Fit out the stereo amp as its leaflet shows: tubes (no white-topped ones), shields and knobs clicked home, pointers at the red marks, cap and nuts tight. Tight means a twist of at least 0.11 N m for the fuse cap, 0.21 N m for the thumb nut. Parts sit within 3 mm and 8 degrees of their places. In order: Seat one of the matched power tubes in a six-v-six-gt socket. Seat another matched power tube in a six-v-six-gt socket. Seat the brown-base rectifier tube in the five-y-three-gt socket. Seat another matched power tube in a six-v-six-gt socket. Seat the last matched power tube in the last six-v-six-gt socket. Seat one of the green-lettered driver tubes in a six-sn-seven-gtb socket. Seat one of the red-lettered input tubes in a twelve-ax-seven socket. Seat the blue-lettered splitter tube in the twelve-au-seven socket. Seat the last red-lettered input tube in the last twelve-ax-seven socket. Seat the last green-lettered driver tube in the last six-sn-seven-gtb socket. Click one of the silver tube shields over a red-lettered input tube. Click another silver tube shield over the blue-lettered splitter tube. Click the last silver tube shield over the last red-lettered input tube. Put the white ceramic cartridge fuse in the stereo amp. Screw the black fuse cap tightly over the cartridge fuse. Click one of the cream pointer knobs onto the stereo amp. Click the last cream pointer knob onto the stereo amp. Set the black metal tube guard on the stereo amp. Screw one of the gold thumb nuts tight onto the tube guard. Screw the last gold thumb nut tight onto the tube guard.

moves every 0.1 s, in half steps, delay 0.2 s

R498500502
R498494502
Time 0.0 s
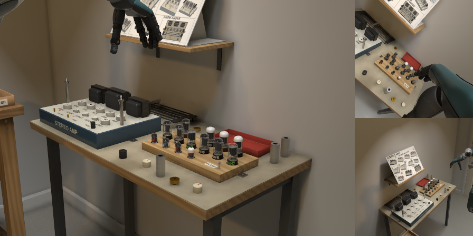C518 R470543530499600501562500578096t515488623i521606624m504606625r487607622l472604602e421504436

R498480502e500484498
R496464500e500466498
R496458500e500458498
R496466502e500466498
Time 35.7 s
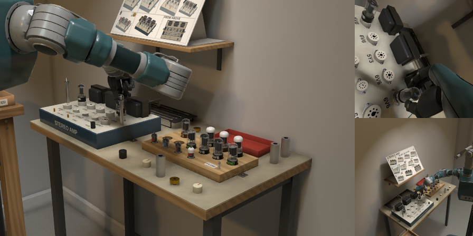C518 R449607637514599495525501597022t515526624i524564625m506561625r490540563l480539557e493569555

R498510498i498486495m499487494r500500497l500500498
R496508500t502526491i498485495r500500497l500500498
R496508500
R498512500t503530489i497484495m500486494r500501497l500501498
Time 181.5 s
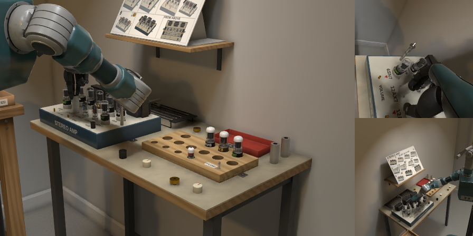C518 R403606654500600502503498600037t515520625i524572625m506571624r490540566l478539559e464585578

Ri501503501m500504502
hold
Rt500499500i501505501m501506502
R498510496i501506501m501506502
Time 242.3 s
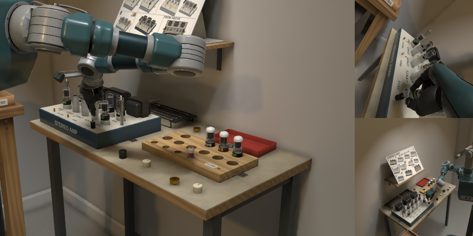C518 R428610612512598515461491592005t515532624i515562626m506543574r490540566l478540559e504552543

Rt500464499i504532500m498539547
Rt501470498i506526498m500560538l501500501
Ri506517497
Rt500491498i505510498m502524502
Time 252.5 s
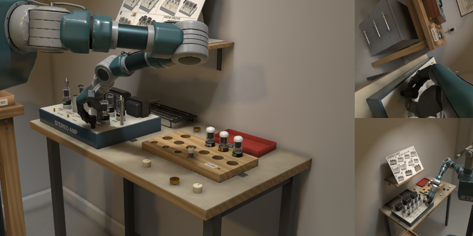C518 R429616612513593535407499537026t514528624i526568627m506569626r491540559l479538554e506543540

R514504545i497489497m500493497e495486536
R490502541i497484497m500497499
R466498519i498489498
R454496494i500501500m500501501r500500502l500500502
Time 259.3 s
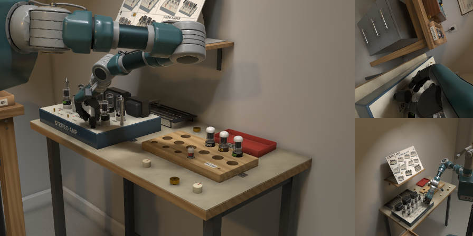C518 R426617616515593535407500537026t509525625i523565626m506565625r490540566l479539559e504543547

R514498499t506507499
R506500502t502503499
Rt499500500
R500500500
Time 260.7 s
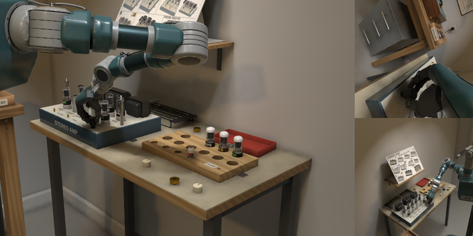C518 R428617613514593534408500539016t515532624i524563625m506564625r490540563l479539557e505543542

R496500500500526500500r500500497l500500498
R498498502500526500500t505522492i498488497m499489496l500501498
R498498502500526498500t506525490i497487496m499487495r500501497l500501498
R498498502502520498500t507528488i497486495m499486494l500501498
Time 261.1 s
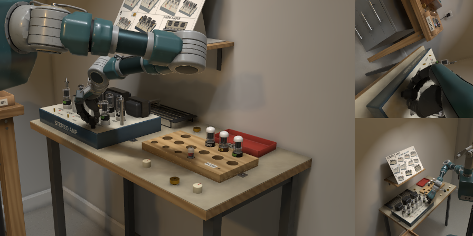C518 R428617613520593531416500554017t513532624i524562625m506564625r490540559l479539554e505549541

R500500502502512498500t508528488
R500498502500510498500i497486495r499501499l500501499
R500498502500510500500
R500498502500510500500
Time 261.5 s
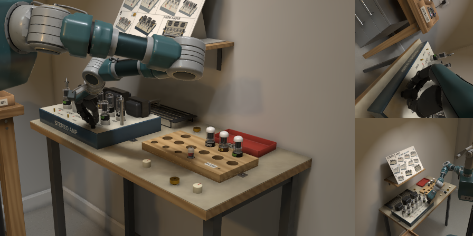C518 R428617613524593529423500564016t513532624i524562625m506564625r490541557l478541552e504553541

R500498500500508498500r500502499l500501499
hold
hold
R500498500502502498500t507522492i498489496m500490496
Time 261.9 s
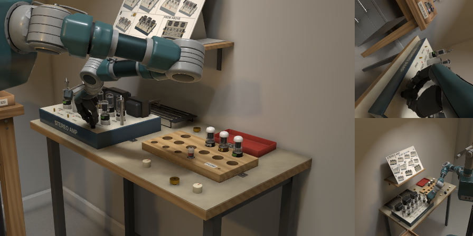C518 R427617613525593527427500569016t513532624i524562625m506564625r490543556l478542551e503554542

Rt502508498i499496499m500496499
Rt500499500i500501500m500501500r500499500
Rt500499500i500501500
Rt500498500i500502500m500501500
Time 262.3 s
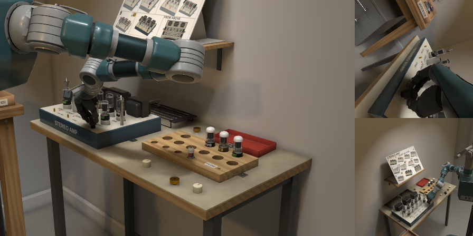C518 R427617613525593527428499569017t513532624i524563625m506564625r490543556l478542551e503555542

Rt500498500i499502500m500502500
Rt501494500i499505500m500506500r500500502l500499501
Rt502491500i499509500m500509500r500500504l500498504
Rm500506500r500499503l501497504
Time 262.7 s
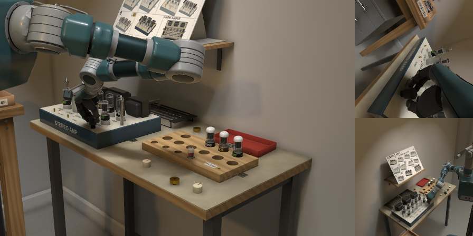C518 R428617613526593527428500569024t512529624i524567625m506567625r490542556l478542551e503555542

Ri500503500r500498506l501499505
Rr500499505
Rr500499504l500500503
R498496500r500500502
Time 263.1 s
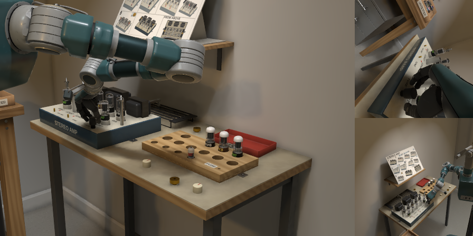C518 R428617613526593527428500569039t514521624i523575625m506574625r490541561l478539555e503555542

R500474498498500500500r500500502l500500502
R509452493498500502500
R536454477494496505500l501500501e519444445
R564472457489494509500e520436403
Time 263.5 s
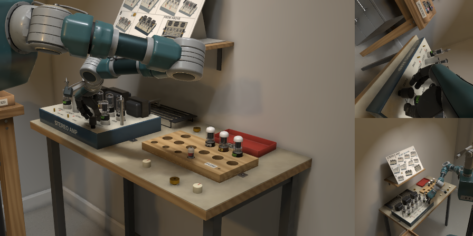C518 R428613613526593527428500569039t514520624i524574625m506574625r490540565l478539559e503554542

R575492442491498509500e514446377
R576508434493500507500
R570518430
R568520428500502500500
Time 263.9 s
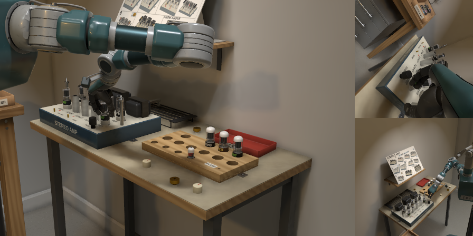C518 R442609603520596522426500568039t514520624i524574625m506574625r490540566l479539559e507542524

R565520421500504498500
R563520419500504496500
R561524419502506496500
R561526421504506494500
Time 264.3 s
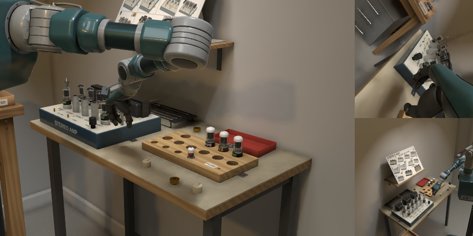C518 R457613587520596521428500569039t514520624i524574625m506574625r490540566l479539559e503536498

R559530423502506494500e452472424
R552534430502506494500e461474444
R536538453e482484476
R518540473
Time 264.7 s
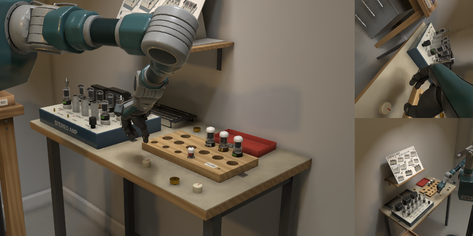C518 R471619570523595523431500572039t514520624i524574625m506574625r490540566l479539559e493530477

R505526490500500498500
hold
R496500502
hold
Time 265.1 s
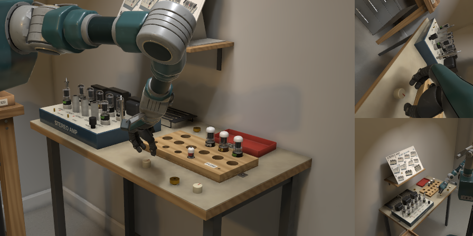C518 R476626565525594524432500573039t514520624i524574625m506574625r490540566l479539559e491528475

R496504502
R494520503
R492536503
R492542505
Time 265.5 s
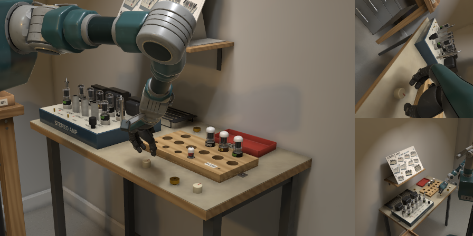C518 R476626565525594524432500573039t514520624i524574625m506574625r490540566l479539559e491528475

R494536503
R494520501
hold
hold
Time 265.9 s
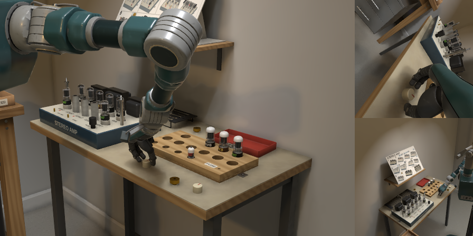C518 R475634566525594523432500573039t514520624i524574625m506574625r490540566l479539559e495532480

hold
R496502502
hold
Rt501504500i500495500m500495500
hold
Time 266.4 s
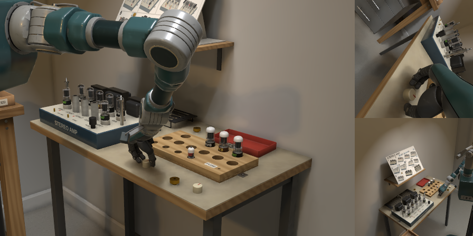C518 R475634565525594523432500573039t514520624i524574625m506574625r490540566l479539559e495532480

Ri500495500m500495500
Rt500503501i500495500m501495500
Ri500495500m501495500
Rt500504500i500495500m500495500
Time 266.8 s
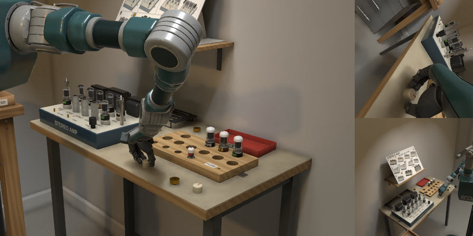C518 R475635566525594523432500573031t515524624i524569625m506569625r490540566l479539559e495532480

Rt500506500i500495500m500495500
Rt500506500i500495500m500495500
Rt500505499i500497499m500498499
Rt501516495i499493497m499493496r500500498l500500498
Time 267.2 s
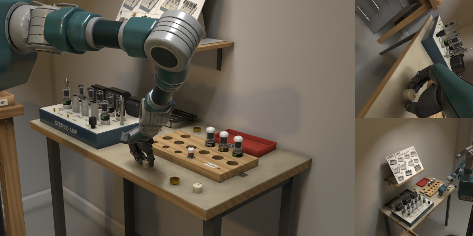C518 R475635566525594523432500573023t515527625i524564626m506564626r490540566l479539559e495532480

Rt503526490i498489495m499489494r500500497
Rt503528489i498487495m499487494r500500497l501500497
Rt503528489i497485495m500487494r500500497
Rt503527490r500500497l501501498
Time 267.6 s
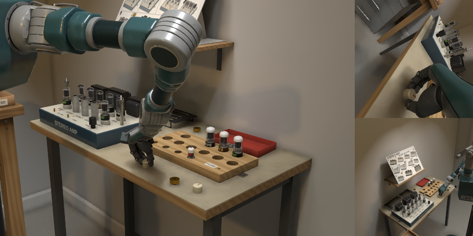C518 R475635566525594523432500573018t515529624i524562625m506562625r490540564l479539558e495532480

Rr500500497l500500498
Rr500500497l500500498
hold
Rr500501497l500501498
